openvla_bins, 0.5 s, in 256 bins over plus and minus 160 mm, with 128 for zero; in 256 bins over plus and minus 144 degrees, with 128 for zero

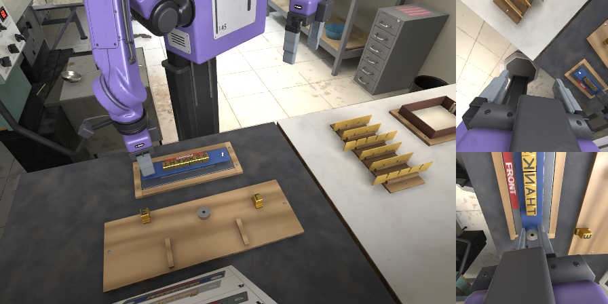R -195 32 647, 1 70 71, 43 64 -64, 24. L 177 -246 654, 1 70 71, -68 53 -51, 94. Base. Camera 526, -1 -70 -71

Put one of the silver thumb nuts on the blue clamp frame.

128 129 129 128 128 128 50 128 128 128 128 128 128 255 128 128 128
